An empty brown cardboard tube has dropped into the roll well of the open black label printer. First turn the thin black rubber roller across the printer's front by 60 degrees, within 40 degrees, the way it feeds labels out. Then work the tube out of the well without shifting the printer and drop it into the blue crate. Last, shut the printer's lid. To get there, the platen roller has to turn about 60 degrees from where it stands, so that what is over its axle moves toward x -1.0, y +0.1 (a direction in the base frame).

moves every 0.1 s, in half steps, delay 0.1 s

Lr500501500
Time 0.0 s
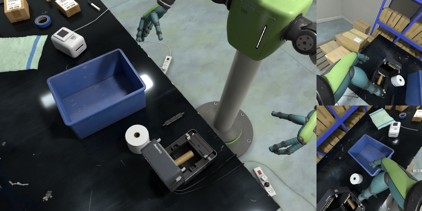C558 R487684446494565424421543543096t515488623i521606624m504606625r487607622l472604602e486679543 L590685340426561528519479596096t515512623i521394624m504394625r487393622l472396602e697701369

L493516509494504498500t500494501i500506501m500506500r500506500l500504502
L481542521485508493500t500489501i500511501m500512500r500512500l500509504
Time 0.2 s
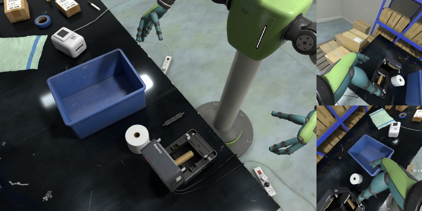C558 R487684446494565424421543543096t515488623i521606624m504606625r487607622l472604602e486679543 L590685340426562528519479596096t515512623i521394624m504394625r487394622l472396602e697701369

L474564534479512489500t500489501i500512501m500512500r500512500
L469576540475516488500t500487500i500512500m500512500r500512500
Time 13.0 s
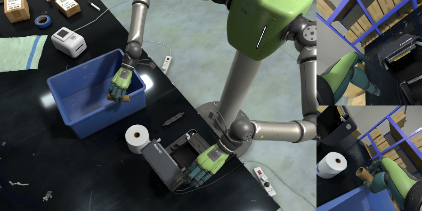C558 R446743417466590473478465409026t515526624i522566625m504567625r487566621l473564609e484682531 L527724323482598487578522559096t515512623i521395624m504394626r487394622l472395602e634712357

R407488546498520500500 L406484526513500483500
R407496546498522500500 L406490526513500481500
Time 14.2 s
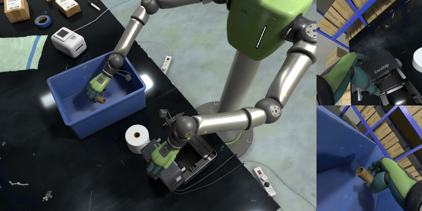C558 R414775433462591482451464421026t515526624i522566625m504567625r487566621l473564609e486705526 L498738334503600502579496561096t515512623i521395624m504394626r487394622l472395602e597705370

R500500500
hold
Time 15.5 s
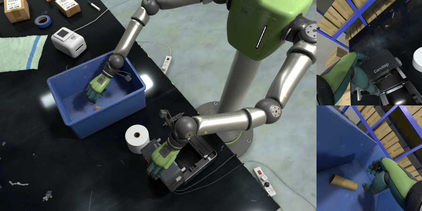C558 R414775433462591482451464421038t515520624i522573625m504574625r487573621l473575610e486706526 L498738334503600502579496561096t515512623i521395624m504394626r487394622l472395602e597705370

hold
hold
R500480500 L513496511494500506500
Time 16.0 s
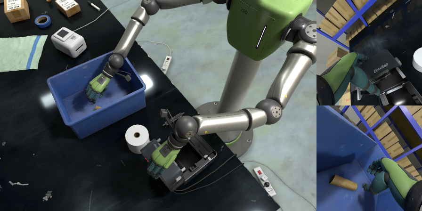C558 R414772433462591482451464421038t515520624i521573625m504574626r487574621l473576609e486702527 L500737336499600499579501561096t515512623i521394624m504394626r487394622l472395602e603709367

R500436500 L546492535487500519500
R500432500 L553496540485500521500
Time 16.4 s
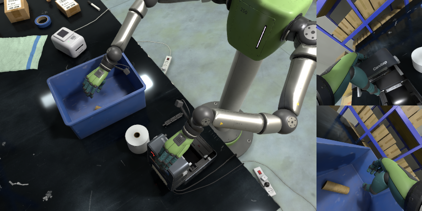C558 R414758433462591482451464421038t515520624i521573625m504574626r487574621l473576609e484692530 L510735343484598488578520560096t515512623i521392623m504394626r487394622l472395602e622719363

R504430502 L568516554480500525500e598544499
R513432507 L570526555482500527500e599548511
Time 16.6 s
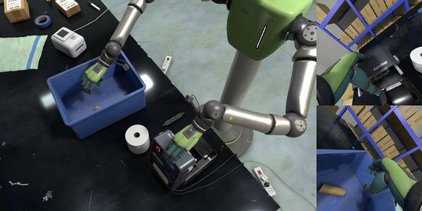C558 R414750433462591482451464421038t515520624i521573625m504574626r487574621l473576609e484687532 L517736349474594479575533557096t515512623i521392623m504394626r487394622l472395602e633724362

R523436512 L568536554482500525500i499504502e596550522
R533444520 L568548552482500525500e594552532
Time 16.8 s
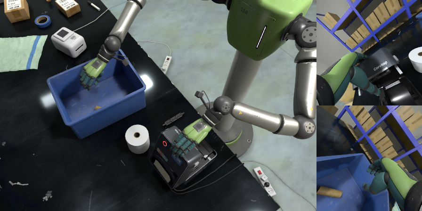C558 R415744434462591481451463421038t515520624i521573625m504574626r487574621l473576609e484685533 L522737353466591474572542555096t515512623i521392623m504394626r487393622l472395602e638726363

R542454523 L563558548482500525500i499506502e589552540
R548466527 L555566542482500523500i500505502e581550549
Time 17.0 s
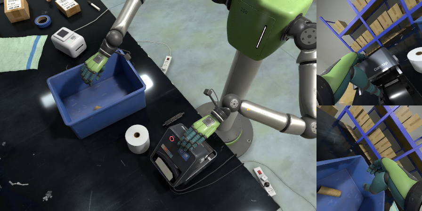C558 R420737436462591482451464421038t515520624i521573625m504574626r487574621l473576609e485682541 L531743360455583466566556551096t515512623i521395625m504394626r487393622l472395602e654735369

R552470531 L549564539480500525500i501498500e574548555
R548478529 L540562531482500523500i501496499
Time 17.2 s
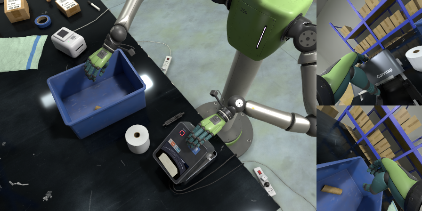C558 R426733440462591482451464421038t515520624i521573625m504574626r487574621l473576609e487681547 L537750364448575460559566546096t515513623i520399626m504394626r487393622l472395602e662740375

R542482523 L534560526483500521500i500496499
R533484520 L525556520485500519500i500497499
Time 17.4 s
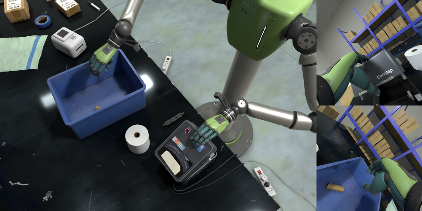C558 R431731443462591482451463421038t515520624i521573625m504574626r487574621l473576609e488681551 L541756367441568455553574541096t515513623i521396625m504394626r487393622l472395602e668745381

R527488516 L521552517485500517500e525526542
R515494507 L515544513487500515500t501498501e514518531
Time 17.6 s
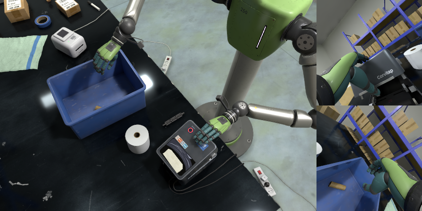C558 R435729445462591481451463421038t515520624i521573625m504574626r487574621l473576609e489680554 L543762369437561452548579537096t515513623i521395625m504394626r487393622l472395602e671748386

R504498502 L513536511493500511500
L519514515502500496500
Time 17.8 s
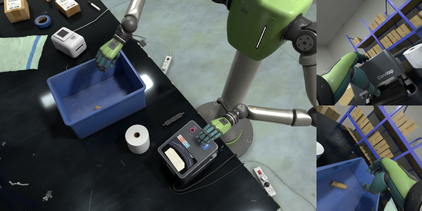C558 R436728445462591482451464421038t515520624i521573625m504574626r487574621l473576609e490680554 L545767370434555450544583534096t515513623i521394624m504394626r487393622l472395602e672749388

L527492518513500483500
L529484520517500479500
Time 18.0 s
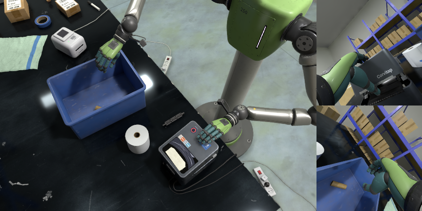C558 R436728445462591482451464421038t515520624i521573625m504574626r487574621l473576609e490680554 L547767372435558451546581535096t516512623i521394624m504394626r487393622l472395602e675748388

L528488522517500479500t500501500
L525506520515500481500
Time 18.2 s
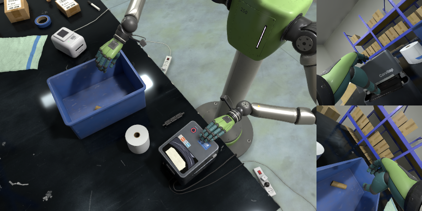C558 R436728445462591482451464421038t515520624i521573625m504574626r487574621l473576609e490680554 L551766375440566455553575541096t516511623i521394624m504394626r487393622l472395602e677745386

L523524518511500483500
L519530517509500485500
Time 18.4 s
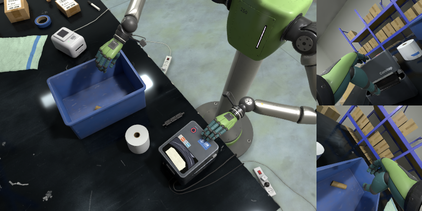C558 R436728445462591482451464421038t515520624i521573625m504574625r487574621l473576609e490680554 L554768377445573458557569544096t516512623i521394624m504393625r487393622l472395602e678744385

L517530513509500489500
L515526509507500491500
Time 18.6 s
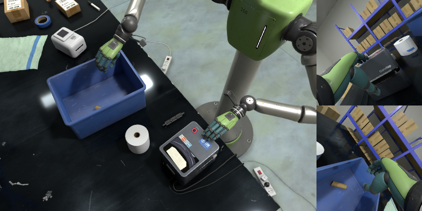C558 R436728445462591482451464421038t515520624i521573625m504574626r487574621l473576609e490680554 L555770378448576460560565546096t516512623i521394624m504393625r487393622l472395602e678744386

L511522509505500492500
L506516506i500503501m500505500
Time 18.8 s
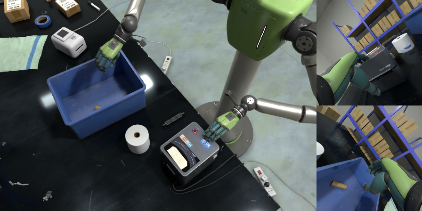C558 R436728445462591482451464421038t515520624i521573625m504574625r487574621l473576609e490680554 L557773380451579463563562548096t516512623i521392623m504390625r487393622l472395602e679744386

Lm500506501r500501500
L502510502i500506502m500508501
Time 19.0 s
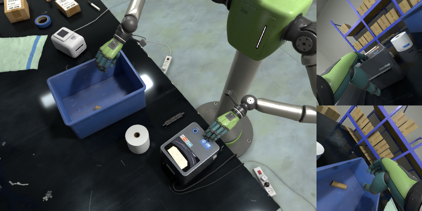C558 R436728445462591482451464421038t515520624i521573625m504574626r487574621l473576609e490680554 L557774380452579463563561548096t516512623i521390623m504388624r487391621l472395602e679744386

Lm500509502
Li500507503m501510502r500503501
L502504500i500508503m501511502
L508480497506500494500i500509503m501512502r500504501
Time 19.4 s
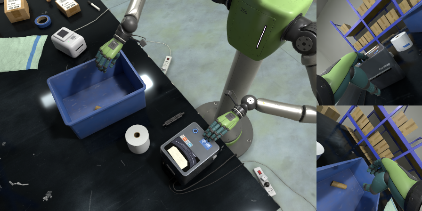C558 R436728445462591482451464421038t515520624i521573625m504574626r487574621l473576609e490680554 L557774380451579463563561548096t516513623i521390623m504389624r487391621l472395602e679744386

L516450493507500491500i500509503m500512502e504466466
L523424486509500489500r500501500e509448451
